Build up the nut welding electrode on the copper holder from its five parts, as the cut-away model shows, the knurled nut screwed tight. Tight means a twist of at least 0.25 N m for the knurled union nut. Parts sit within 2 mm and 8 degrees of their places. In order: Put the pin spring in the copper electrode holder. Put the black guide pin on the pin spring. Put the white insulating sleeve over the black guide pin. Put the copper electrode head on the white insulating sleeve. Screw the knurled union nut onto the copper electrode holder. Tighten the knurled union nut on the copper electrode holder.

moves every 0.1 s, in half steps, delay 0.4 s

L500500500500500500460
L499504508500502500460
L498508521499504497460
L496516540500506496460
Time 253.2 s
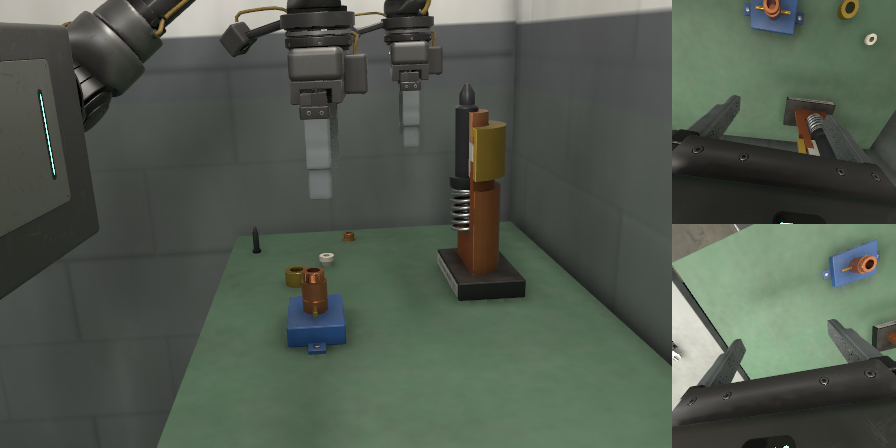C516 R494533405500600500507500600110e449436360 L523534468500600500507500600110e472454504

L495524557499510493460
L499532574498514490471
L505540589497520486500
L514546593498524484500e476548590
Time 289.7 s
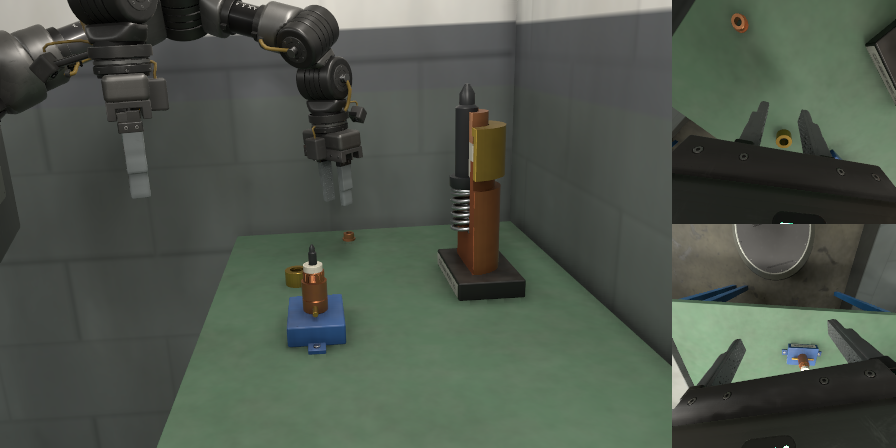C516 R438538434500600500469500595110e444430381 L499571530507600505560500420040e435484535

L510540559503500497500e508544501
L507530540e511538496
L505520524e507530499
L504512511501500498500
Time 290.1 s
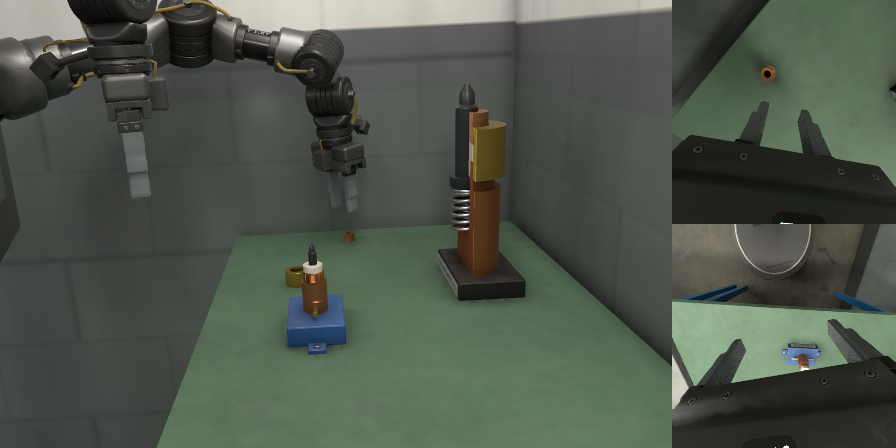C516 R438538435500600500469500595110e444430381 L501581551509599506559499419040e436496538

L503504503
L500502500
hold
hold
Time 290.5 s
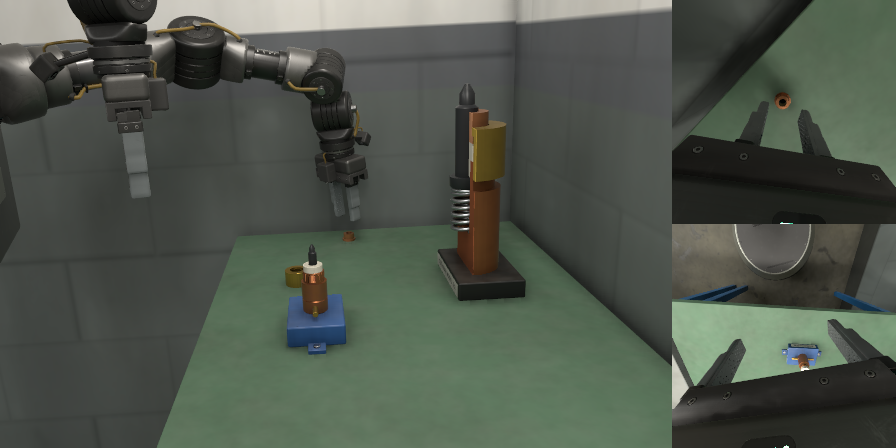C516 R438538434500600500469500595110e445430381 L503586559510599507559500419040e438502537

hold
L500514500
L500528500
L501538498
L501536498
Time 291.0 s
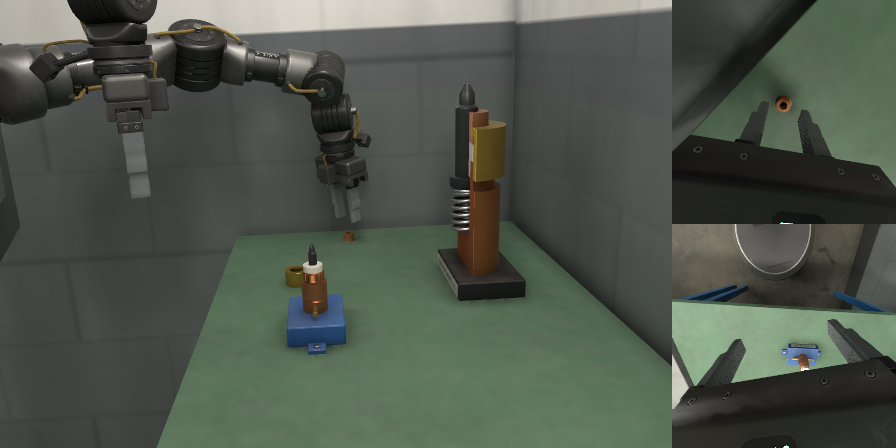C516 R438538434500600500469500595110e445430381 L503587559511599507559500419040e438502537

L501528498
L500516500
L498508499
hold
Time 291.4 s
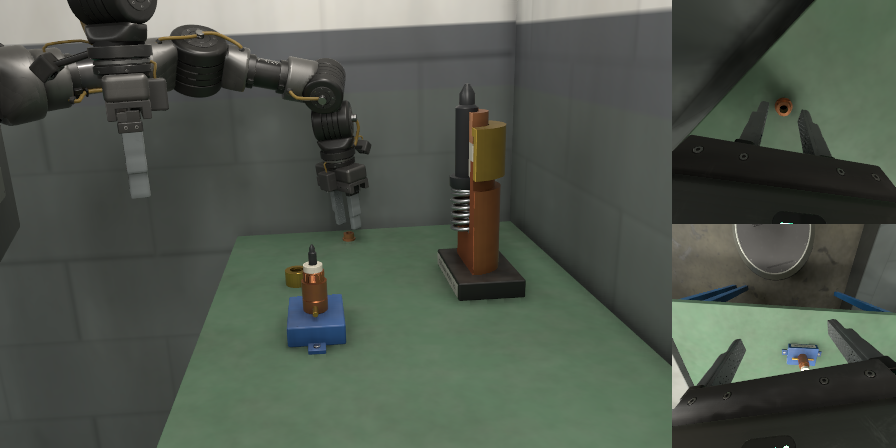C516 R438538434500600500469500595110e445430381 L503593559510599507559500419040e438507537

hold
L502498501500500500460
hold
hold
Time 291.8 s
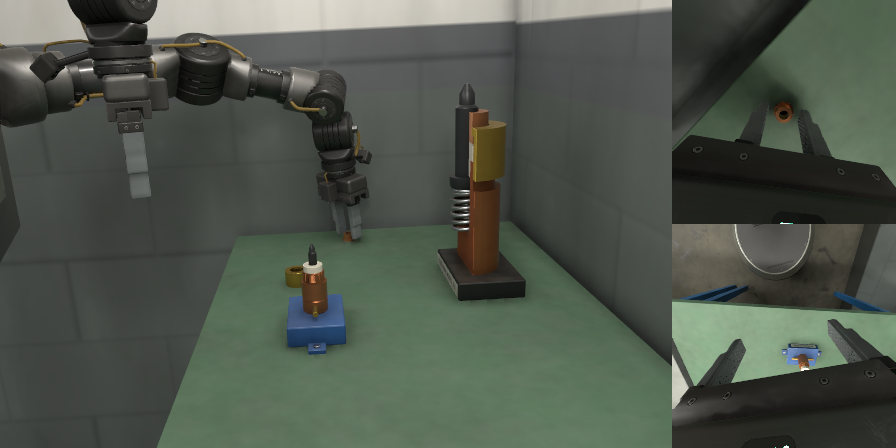C516 R438538434500600500469500595110e445430381 L503596559510599507559500419040e438508537

hold
hold
hold
L499486497
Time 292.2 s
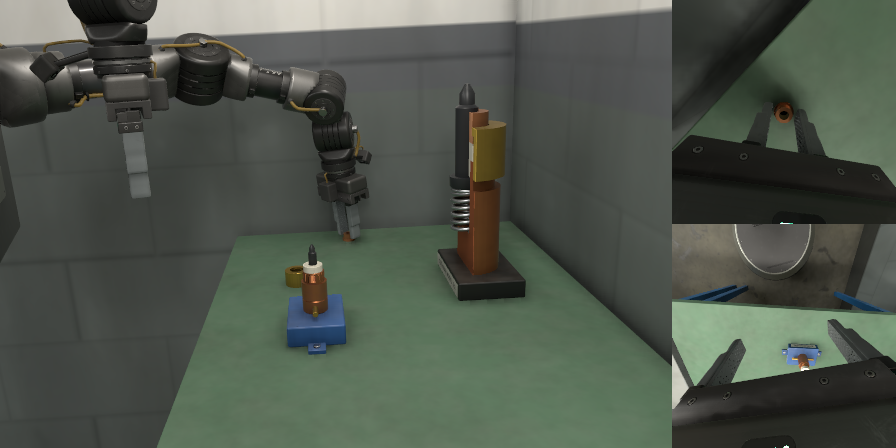C516 R438538434500600500469500595110e445430381 L503596559510599507559500419021e439508537

L498468495
L497450481
L492442462
L490438437
L485438418
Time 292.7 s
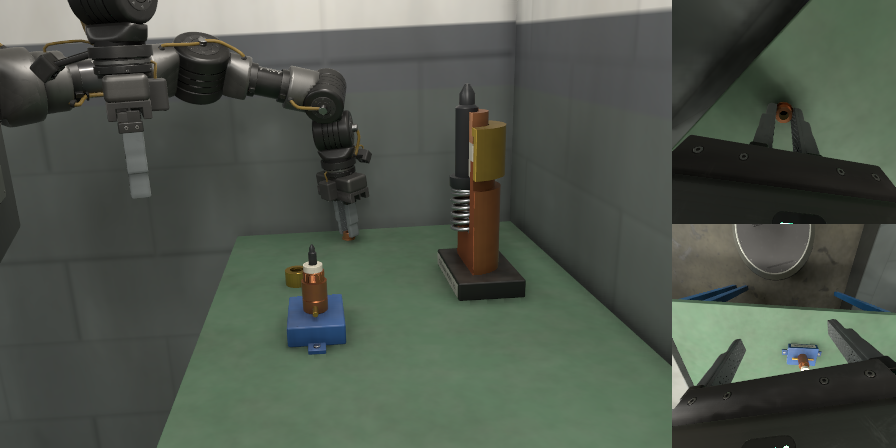C516 R438538434500600500469500595110e445430381 L503593558511599507559500419021e438506537

L484444406
L485448398
L485454393e502450479
L483458393e507450473
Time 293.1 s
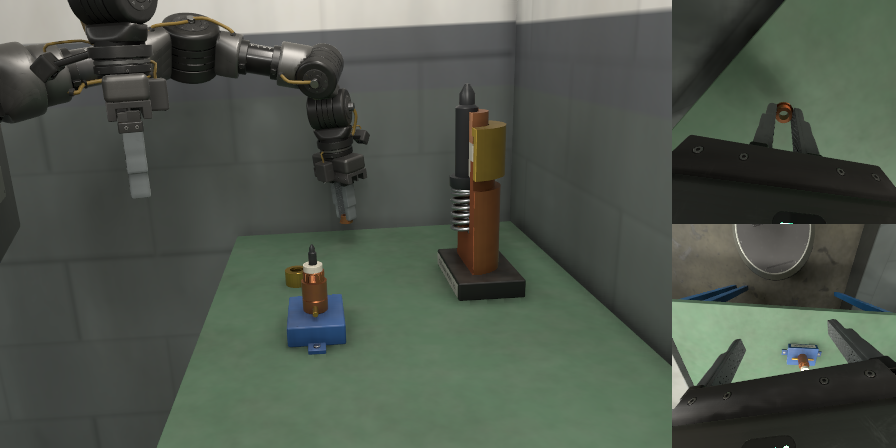C516 R438538434500600500469500595110e445430381 L501581547511599508559500419021e434497540

L481464392e511450465
L481466392e515454461
L482468390e517458455
L484470391e520462450
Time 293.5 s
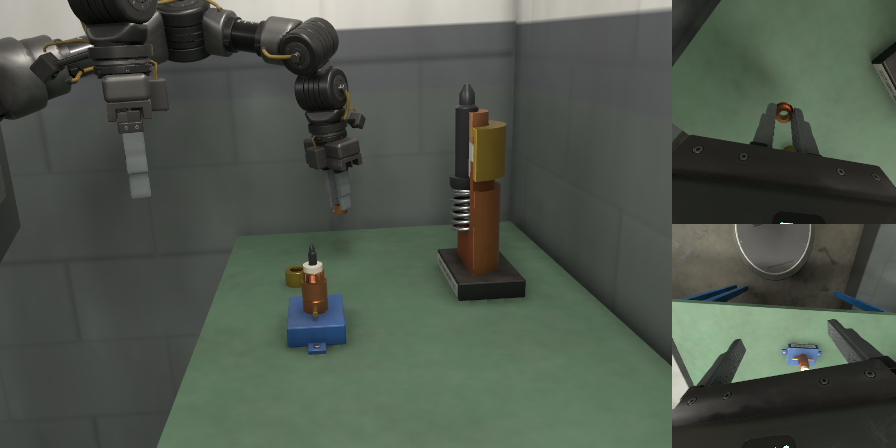C516 R438538434500600500469500595110e444430381 L498571526511599508559500419021e434487537

L484476391e520462443
L483476388e522466440
L483480388
L483482388e523474432
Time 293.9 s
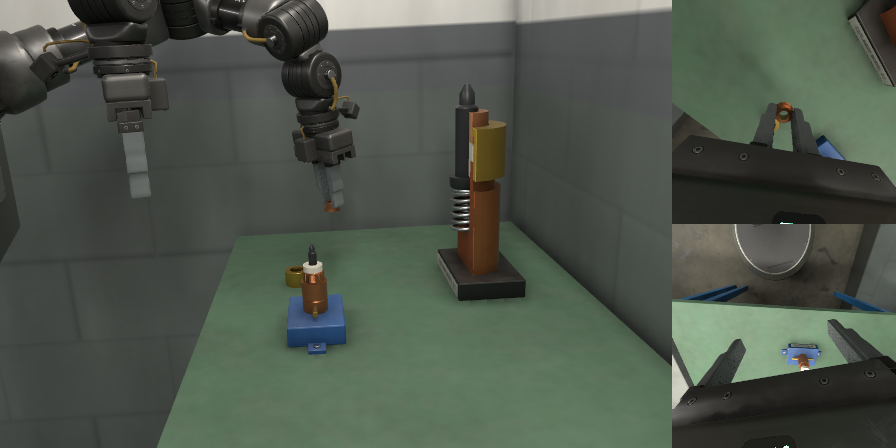C516 R438538434500600500469500595110e445430381 L494565504511599508559500419021e437479529

L482486390e520470424
L482488390e521476422
L484496401e520492433
L487500418
